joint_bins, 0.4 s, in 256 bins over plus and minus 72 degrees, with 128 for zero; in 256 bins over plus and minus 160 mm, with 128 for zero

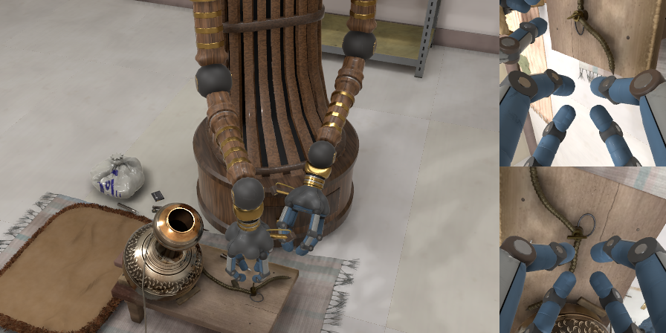R joints 8 6 -6 77 1 -83 66, 573 -264 265, 0 0 -100, 37 -93 0, 32, tips 0 -26 179, 26 0 179, 0 26 179, -25 0 179. L joints -45 -7 5 78 3 -21 42, 528 -116 269, 58 -48 -66, -81 -24 -54, 32, tips 0 26 179, 26 0 179, 0 -26 179, -26 0 179. Torso joints 104. Camera 1605 -548 1474, -76 21 -62, 28 96 -1

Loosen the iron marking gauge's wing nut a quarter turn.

126 128 130 127 128 129 128 42 128 128 128 128 128 128 128 128 128 128 128 128 128 128 128 126 128 129 128 43 128 128 128 128 128 128 128 128 128 128 128 128 113
